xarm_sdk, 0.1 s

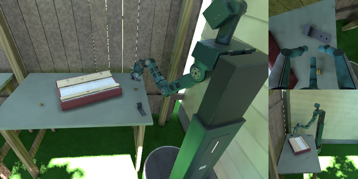R 652 171 74, 34 11 -93, -73 -60 -33, 36, tips 0 -26 152, 23 13 153, -23 13 153. Base. Camera -496 590 819, 76 -27 -59, -31 -95 5
arm.set_servo_cartesian([652.2, 170.5, 74.3, -160.3, -7.1, -52.9])
arm.set_gripper_position(206)
arm.move_thumb(0.0, -26.0, 152.3)
arm.move_index(22.7, 13.1, 152.7)
arm.move_middle(-22.8, 13.1, 152.7)
base.move(0.0, 0.0, 0.0)

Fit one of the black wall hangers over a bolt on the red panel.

arm.set_servo_cartesian([656.5, 166.3, 76.2, -160.7, -8.0, -52.3])
arm.set_gripper_position(208)
arm.move_thumb(0.0, -26.8, 152.6)
arm.move_index(23.1, 13.0, 152.8)
arm.move_middle(-23.2, 13.1, 152.8)
